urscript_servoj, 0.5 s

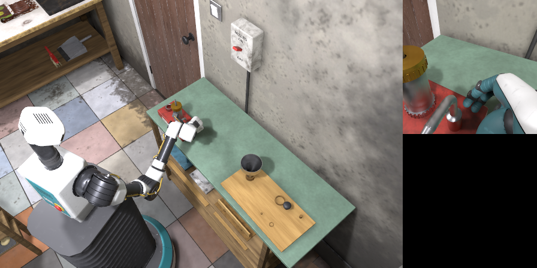R joints 29 1 93 19 -75 27, 616 -158 81, 13 54 -83, 97 -23 0, 40, tips 15 19 124, 23 74 125, 6 75 125, -10 40 66, -21 39 59. Torso joints 337. Base. Camera -243 -843 1496, 48 34 -81, 50 -86 -7
servoj([0.5147, 0.0255, 1.6286, 0.3291, -1.3076, 0.4754])
rq_move(149)
set_thumb([0.015, 0.019, 0.124])
set_index([0.023, 0.074, 0.125])
set_middle([0.006, 0.075, 0.125])
set_ring([-0.010, 0.040, 0.066])
set_little([-0.021, 0.039, 0.059])
set_torso([0.337])
set_base([0.000, 0.000, 0.0000])

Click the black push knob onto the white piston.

servoj([0.5009, 0.1118, 1.6580, 0.4114, -1.3217, 0.4877])
set_index([0.023, 0.075, 0.125])
set_base([0.000, 0.000, 0.0001])
